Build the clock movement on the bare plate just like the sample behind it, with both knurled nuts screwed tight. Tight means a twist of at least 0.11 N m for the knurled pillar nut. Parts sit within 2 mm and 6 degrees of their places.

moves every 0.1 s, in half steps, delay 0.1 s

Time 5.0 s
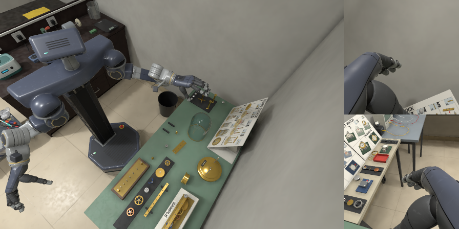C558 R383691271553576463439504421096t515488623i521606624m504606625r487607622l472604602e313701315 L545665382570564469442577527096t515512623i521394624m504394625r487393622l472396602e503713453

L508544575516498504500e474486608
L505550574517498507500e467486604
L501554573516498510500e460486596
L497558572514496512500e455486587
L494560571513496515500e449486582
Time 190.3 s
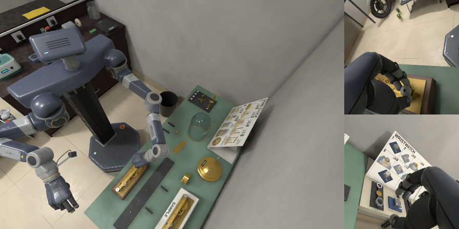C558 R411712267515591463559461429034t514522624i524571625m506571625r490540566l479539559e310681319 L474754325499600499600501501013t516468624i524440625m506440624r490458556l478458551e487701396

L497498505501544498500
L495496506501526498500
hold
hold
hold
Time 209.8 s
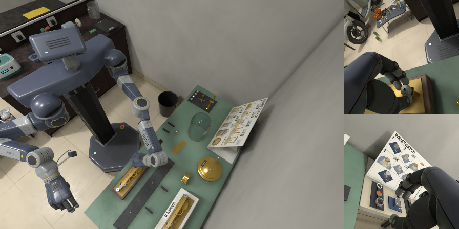C558 R411712267515591463559461429034t514522624i524571625m506571625r490540566l479539559e310680319 L474754325500600500596500473015t516468624i524438625m506439624r490457556l478458551e473696384

L498500507502480499500
L500500506502458499500i500501500e563520556
L500498506500444500500
L500498506500438500500i500501500
L499498504500422500500t500499499e563522585
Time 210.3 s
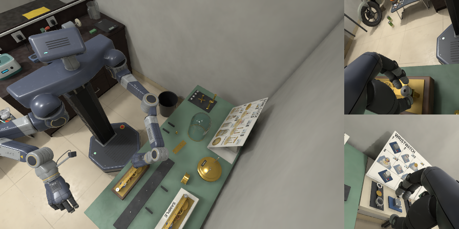C558 R411712267516591463559461429034t514522624i524571625m506571625r490540566l479539559e310680319 L474754325500600500600500500019t516471624i523437625m506437625r490457556l478458551e486701395

L499498504500406500500
L498498507500402500500
L499498504498402501500e537506581
L499500502498408501500
L499498502498416501500t500501501i500499500m500499500r500501502l500501502
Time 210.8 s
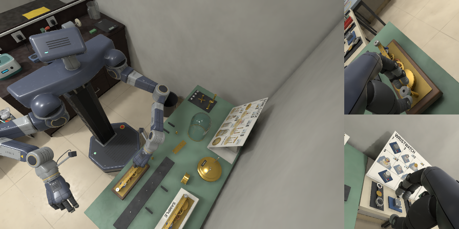C558 R411712267516591463559461429034t514522624i524571625m506571625r490540566l479539559e310680319 L474754325501600501567499574019t516470623i523437625m506436625r490457556l478458551e500705419

L499498502498422501500t500502500i500498500m500498500r500503503l500501504
L499498502500424500500t500502500r500502506l500501503
L499500502501424502500t500501500r500500504l500500503
L499500502501424502500i500499501m500499501r500501503l500500503
L499498502500416500500r500500502l500500502
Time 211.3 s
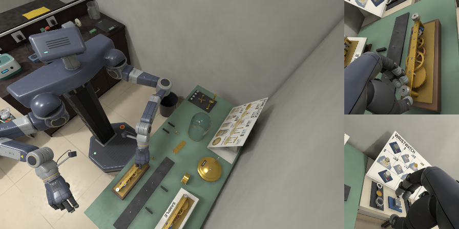C558 R411712267516591463559461429034t514522624i524571625m506571625r490540566l479539559e310680319 L474754325500600501500499600022t515472624i523435625m506435625r490460561l478460555e504699424

L501498502499408498500r500500502l500500502
L500498500499402498500r500500502e468504428
L500500500500396500500r500500502l501500501
L501498502500390500500r500500502e443506407
L499500502502390499500l501501501
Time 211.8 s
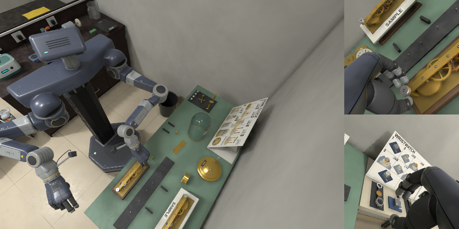C558 R411712267515591463559461429034t514522624i524571625m506571625r490540566l479539559e310680319 L474754325499600499424500565023t515472624i524434626m506434625r490460565l478460558e497700409

L499498502502390499500e429508417
L499500504502390501500
L499500504502390499500e421504432
L498502507502390501500i500502500m500501500e419486432
L497498505502420499500t500496501i500506500m500505500e443468457
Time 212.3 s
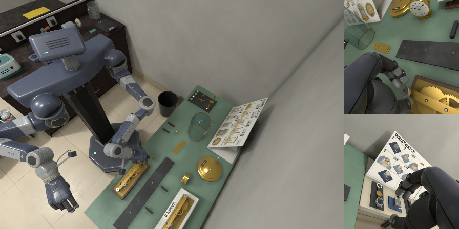C558 R411712267515591463559461429034t514522624i524571625m506571625r490540566l479539559e310680319 L474754325500600500409500459023t515472624i523434626m506434625r490460566l479460559e474701385

Lm500505500
Lt500496500m500505500
L499498504500506500500i500503499m500501499
L499500502500534500500t500494497i499505498m500502498r500499498l500500499
L500500500498574501500t500491497i499505498m500502498r500500497l500500497
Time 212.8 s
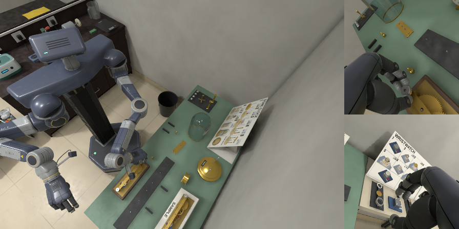C558 R412712267515591463559461429034t514522624i524571625m506571625r490540566l479539559e310680319 L474754325500600500421500438016t516470625i524438626m506439625r490460566l479460559e471698383

L501498502498600501500i499506498m500503499r500500497e572488553
L499498504500608500500t501491498i499506498m500504499r500500497l501500498
L499498502500608500500t501490497i499507498r500500497l501499498e571482570
L499498502500608500500t501488497r500500497l501499498
L499498502500608500500m500504498r500500497l500500498e563484583
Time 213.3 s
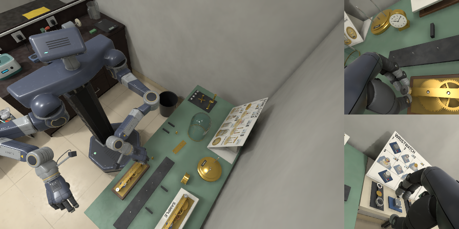C558 R411712267516591463559461429034t514522624i524571625m506571625r490540566l479539559e310680319 L474754325500600500402500520013t515468624i524439625m506440624r490460561l479460556e489696397

L498498501501608502500i499507498r500499497l500500498
L498498501499602502500l500500498e543496581
L496498501498594501500e534488571
L497498503498588501500r499499498l500499498e522484552
L497498503501580502500
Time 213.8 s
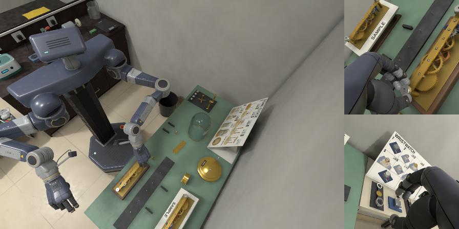C558 R412712267516591463559461429034t514522624i524571625m506571625r490540566l479539559e310680319 L474754325500600501461500592013t515467624i524439625m506440624r490459558l479460553e502692418

L496498501499574502500
L496498501498572501500t502489496i498508497m500505498r500498499
L497498503498572501500
L497498503498572501500e492536486
L496498501498574501500
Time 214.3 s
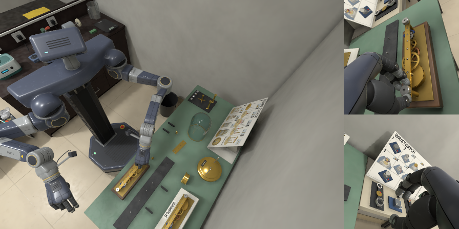C558 R412712267516591463559461429034t514522624i524571625m506571625r490540566l479539559e310680319 L474754325500600500530500595013t515467624i524440625m506440624r490457556l478459551e504697424

L496496501500584500500e470554450
L497498503500596500500
L497498505500602500500
L497498503500602500500
L497498503500588500500
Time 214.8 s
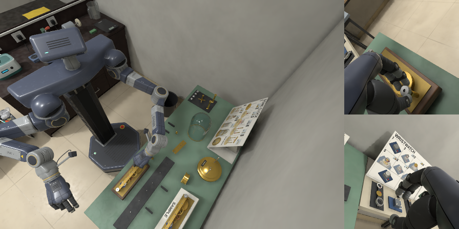C558 R412712267515591463559461429034t514522624i524571625m506571625r490540566l479539559e310680319 L474754325500600500590500544013t516468624i523440625m506441624r490457556l478459551e496705410

L497498505499568498500i499506498m500503499
L497498505501554498500
L499498504501550498500
L497498505501542498500
L497496505501524498500
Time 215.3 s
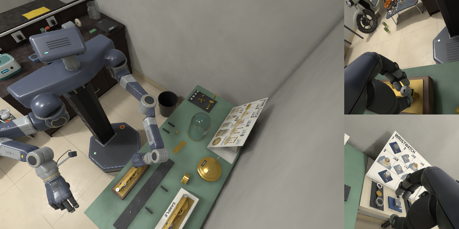C558 R412712267515591463559461429034t514522624i524571625m506571625r490540566l479539559e310680319 L474754325499600499598501478013t517469624i523440625m506441624r490457556l478459551e476698386

hold
hold
L497498505501498498500t499488497i499505499m500501500
L497498505501496498500t500495499i500502500
L497498505499494498500t500501500i500499500m500499500
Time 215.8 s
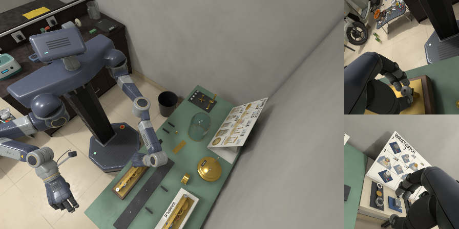C558 R412712267515591463559461429034t514522624i524571625m506571625r490540566l479539559e310680319 L474754325499600500596501472013t517469624i523440625m506441624r490457556l478459551e473697384

L499498504499490498500t500502500i500498500m500498500
L501500504501472498500t500502500i500496500m500496500e542508535
L502500506502452499500
L502500508500444500500
L502498506498434501500
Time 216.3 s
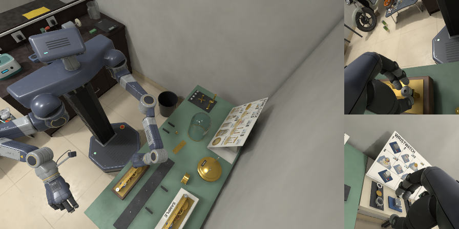C558 R411712267516591463559461429034t514522624i524571625m506571625r490540566l479539559e310680319 L474754325500600501600500493020t517472624i524437625m506438624r490457556l478459551e483699393

L499498504500416500500t499500500i500499500m500498500r500502502l500501501e561528592
L499496502500404500500i500498500m500497501r500501504l500501503
L501498502498402501500r500503504l501503504e546510591
L501500504498404501500t499500500m500498501r500501506l501501505
L501498504498410501500i500499500r500501503
